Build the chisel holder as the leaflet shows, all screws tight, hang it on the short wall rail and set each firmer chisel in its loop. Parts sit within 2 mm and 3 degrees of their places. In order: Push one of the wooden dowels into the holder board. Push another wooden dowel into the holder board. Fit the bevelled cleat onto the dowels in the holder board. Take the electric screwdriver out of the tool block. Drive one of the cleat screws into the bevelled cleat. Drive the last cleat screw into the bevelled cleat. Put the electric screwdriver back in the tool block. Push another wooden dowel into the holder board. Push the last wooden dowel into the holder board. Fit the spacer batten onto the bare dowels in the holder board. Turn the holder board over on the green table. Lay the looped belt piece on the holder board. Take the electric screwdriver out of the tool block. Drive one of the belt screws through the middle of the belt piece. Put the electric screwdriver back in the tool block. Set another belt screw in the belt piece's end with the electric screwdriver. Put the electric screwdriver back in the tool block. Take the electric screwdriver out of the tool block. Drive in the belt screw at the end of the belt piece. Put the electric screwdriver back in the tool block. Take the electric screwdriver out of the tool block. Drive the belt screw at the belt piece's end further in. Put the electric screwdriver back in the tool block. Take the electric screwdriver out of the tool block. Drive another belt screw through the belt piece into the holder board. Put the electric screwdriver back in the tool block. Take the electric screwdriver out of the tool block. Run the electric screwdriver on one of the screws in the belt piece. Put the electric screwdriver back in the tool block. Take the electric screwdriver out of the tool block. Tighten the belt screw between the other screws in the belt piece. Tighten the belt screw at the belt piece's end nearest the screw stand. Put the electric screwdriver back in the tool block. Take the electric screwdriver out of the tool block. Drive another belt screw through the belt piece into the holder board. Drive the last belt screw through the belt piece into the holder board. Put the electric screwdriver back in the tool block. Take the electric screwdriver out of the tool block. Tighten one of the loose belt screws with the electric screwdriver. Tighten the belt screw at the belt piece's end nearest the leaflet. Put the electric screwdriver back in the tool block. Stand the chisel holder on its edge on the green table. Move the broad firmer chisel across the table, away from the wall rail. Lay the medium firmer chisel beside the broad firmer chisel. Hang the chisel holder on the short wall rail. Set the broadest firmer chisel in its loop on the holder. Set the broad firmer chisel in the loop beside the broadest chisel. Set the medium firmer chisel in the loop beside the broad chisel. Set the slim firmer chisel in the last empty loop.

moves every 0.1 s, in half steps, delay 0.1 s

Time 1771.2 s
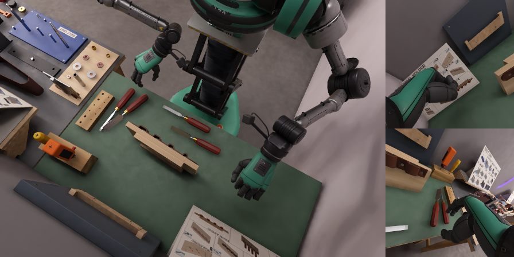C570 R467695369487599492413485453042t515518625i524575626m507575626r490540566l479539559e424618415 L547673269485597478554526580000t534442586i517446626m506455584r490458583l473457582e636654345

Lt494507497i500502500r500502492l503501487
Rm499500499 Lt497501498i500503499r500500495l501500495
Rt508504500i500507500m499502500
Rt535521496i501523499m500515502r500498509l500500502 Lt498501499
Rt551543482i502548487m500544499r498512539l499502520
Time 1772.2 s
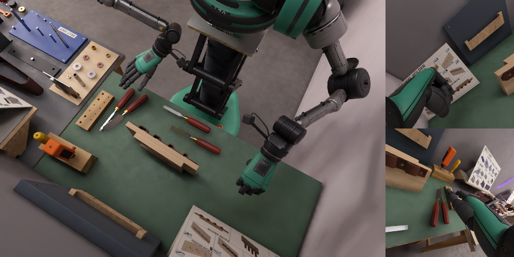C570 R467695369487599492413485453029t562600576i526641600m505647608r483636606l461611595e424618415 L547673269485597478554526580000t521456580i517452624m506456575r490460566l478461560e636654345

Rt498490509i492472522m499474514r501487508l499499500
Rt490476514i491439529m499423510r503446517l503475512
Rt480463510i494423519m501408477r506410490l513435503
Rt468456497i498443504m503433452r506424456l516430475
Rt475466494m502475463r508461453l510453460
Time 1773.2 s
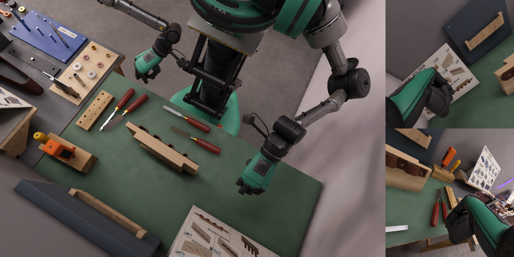C570 R467695369487599492413484453000t523545581i517550625m506544575r490540567l478538561e424618415 L547673269485596478554526580000t521456580i517452624m506456575r490460566l478461560e636654345

R508482446481476510500t498499499m500500499 L431524576487504522500
R509482445481474510500 L427526584484502523500
R506482446479472510500 L427524584484502523500
R506482446479472510500e502500500 L428522582486502524500
R507482444479474510500e495514511 L430524582487504522500
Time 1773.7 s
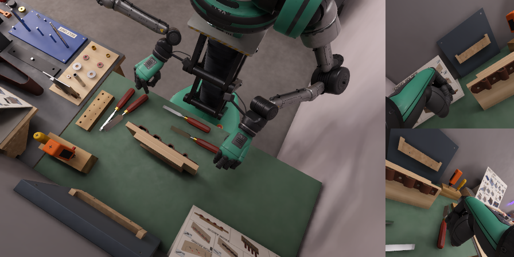C570 R469690354482594472427468439000t521544580i517548625m506544574r490540566l478539560e425616412 L529679289467589467549546574000t521456580i517452624m506456575r490460566l478461560e632668358

R506484446479474510500e493526521 L430524582487504522500
R506482446479474512500e490528524 L450516558488502516500
R505482444479474512500 L477506528
R505484442479474510500e497512512
R505484442479472510500e496512516
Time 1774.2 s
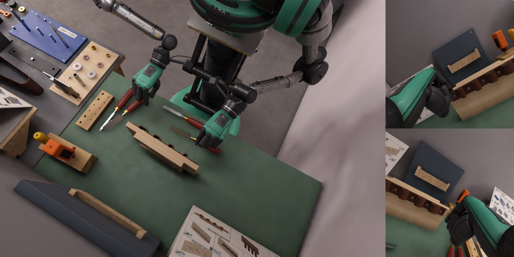C570 R470685339482586452447450431000t521544580i517548625m506544574r490540566l478539560e424621415 L516682303455580461543558569000t521456580i517452624m506456575r490460566l478461560e623679375

R503488462484480507500e497510514
R502494484
L500498500
hold
hold
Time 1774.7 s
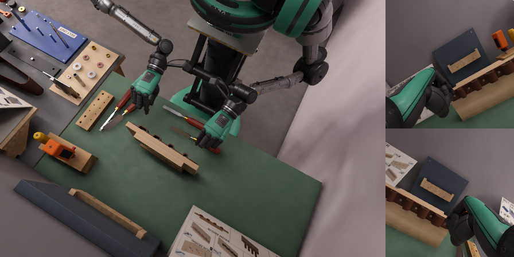C570 R471683332484581443457443430000t521544580i517548625m506544574r490540566l478539560e424622417 L517683303455581461544558569000t521456580i517452624m506456575r490460566l478461560e623679375

hold
hold
R498502501
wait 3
Re499506506
Re497528522
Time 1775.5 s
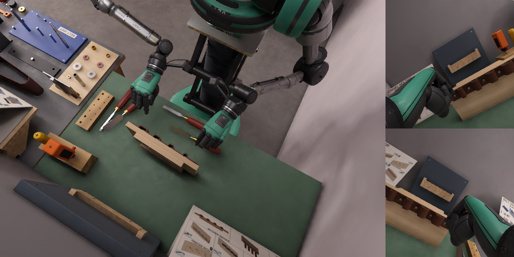C570 R471684332485581443457443430000t521544580i517548625m506544574r490540566l478539560e424622417 L517683303455581461544558569000t521456580i517452624m506456575r490460566l478461560e623679375

Re498546536
Re499552541
Re503552540
Re506552538
Re508548537
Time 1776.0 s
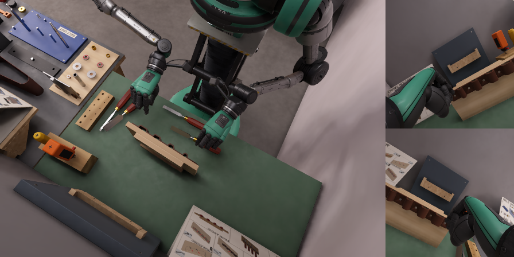C570 R471684332484581443456443430000t521544580i517548625m506544574r490540566l478539560e424633425 L517683303455581461544558569000t521456580i517452624m506456575r490460566l478461560e623679375

Re510546535
Re512546536
Re517546535
Re519544533
Re521544532
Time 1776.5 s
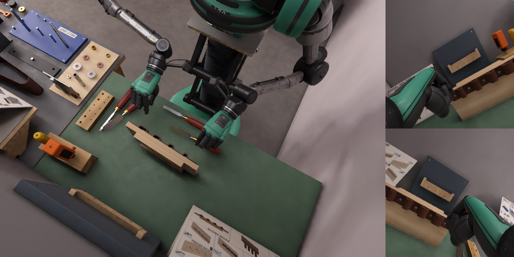C570 R471683332485581443457443430000t521544580i517548625m506544574r490540566l478539560e427645434 L517683303455581461544558569000t521456580i517452624m506456575r490460566l478461560e623679375

Re523544532
Re526546531
Re530546531
Re534546532
Re533540528
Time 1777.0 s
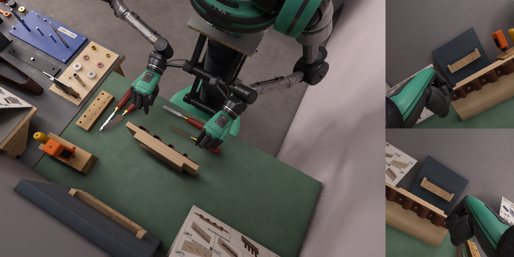C570 R471684332485581443457443430000t521544580i517548625m506544574r490540566l478539560e433657442 L517683303455581461544557569000t521456580i517452624m506456575r490460566l478461560e623679375

hold
hold
hold
hold
R500504500e510514509 L500504500e497506505
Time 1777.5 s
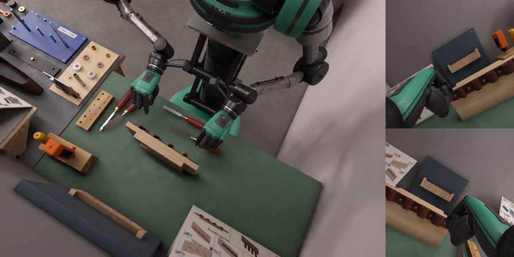C570 R471683332485581443457443430000t521544580i517548625m506544574r490540566l478539560e438662445 L517683303455581461544558569000t521456580i517452624m506456575r490460566l478461560e623679375

R502516500e528546519 L500518500e488524518
R502534500e545576527 L500536500502500500500e481546528
R500550500e554592531 L500550500e479556530
R498556500500500500500e561592530 L500556500e481556530
R500550500e556582525 L500550500e482552525
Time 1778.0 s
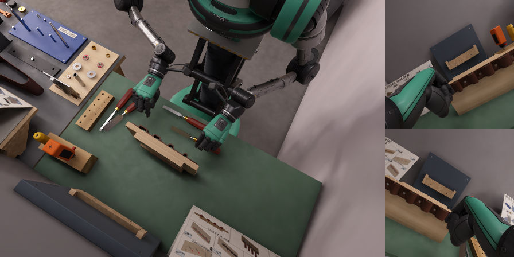C570 R471692332485581443457443430000t521544580i517548625m506544574r490540566l478539560e446675450 L517691303455581462544557570000t521456580i517452624m506456575r490460566l478461560e620686380

R500542500e549574520 L500542500e486550517
R500538500e552572516 L500538500e486548515
R500536500e562574516 L500536500e484548517
R500524500e565572513 L500524500e483548512
Re561548510 Le485530511
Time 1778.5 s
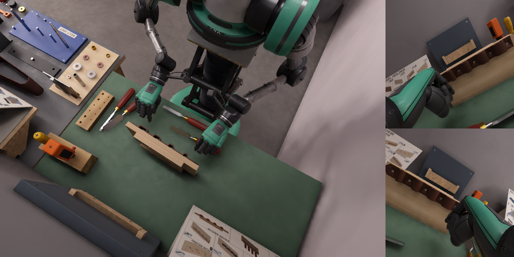C570 R471703332485581444457443430000t521544580i517548625m506544574r490540566l478539560e460695455 L517703303455581462544557570000t521456580i517452624m506456575r490460566l478461560e616699385

L500498500498500500500
R500494500498500501500
R500502502
hold
R499508498 L499506498
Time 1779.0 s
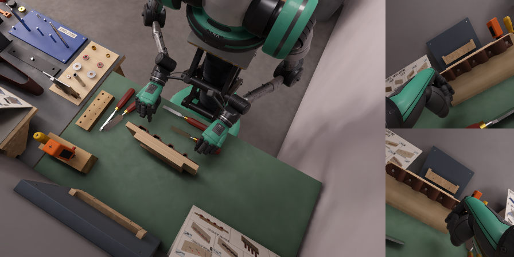C570 R471703332485581443457442430000t521544580i517548625m506544574r490540566l478539560e468701457 L517703303455581461544558569000t521456580i517452624m506456575r490460566l478461560e614703387

R496528489 L494528490
R492548482 L489550485
R487558476 L488560481502500500500
R485556476 L488558481
R487544478 L488546481
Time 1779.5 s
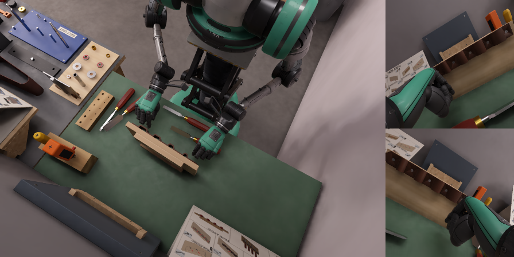C570 R469713328485581443457443430000t521544580i517548625m506544574r490540566l478539560e470702456 L514713300455581462544557570000t521456580i517452624m506456575r490460566l478461560e612704387

R490532481 L490532481
R490526483 L490526481
R490524483 L490524483
R491514488 L491514486
R494504492 L494504490
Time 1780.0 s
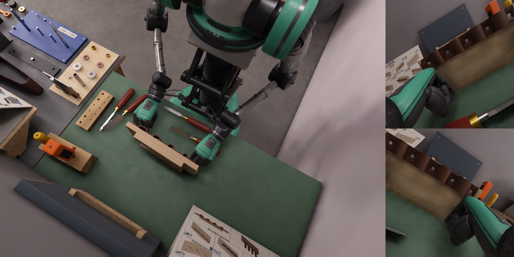C570 R466721323485581443457442431000t521544580i517548625m506544574r490540566l478539560e471703452 L511721295455581462543557570000t521456580i517453624m506456575r490460566l478461560e609705384

R495504495 L496502493
R496504493 L495502495
hold
L499502498
hold
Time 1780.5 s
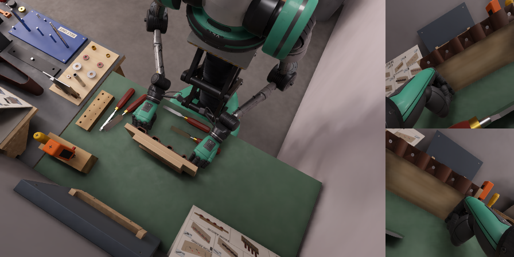C570 R465721322484580443457442431000t521544580i517548625m506544574r490540566l478539560e471704451 L511721294455581462543557570000t521456580i517453624m506456575r490460566l478461560e607705383

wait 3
R499500498 L499500498
R497500495 L495500495
R496500493 L496502493
R496502493500502498500 L494502492
R496502493 L494502490500502500500
R496502491 L493500488
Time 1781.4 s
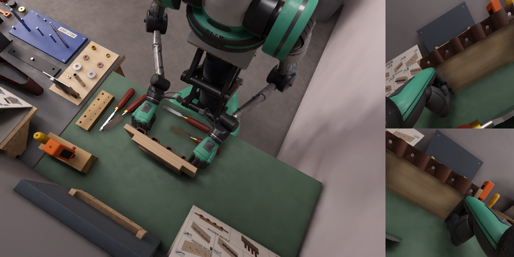C570 R464721321484580443457442431000t521544580i517548624m506544574r490540566l478539560e471704450 L510721293455581462543557570000t521456580i517453624m506456575r490460566l478461560e607706382

R494500488500502500500 L491500484500502500500
R493502486500504500500 L488500481500504500500
R490500483500506500500 L487500476500506500500
R488500481 L485500474
R487500478502504500500 L482500471500504500500
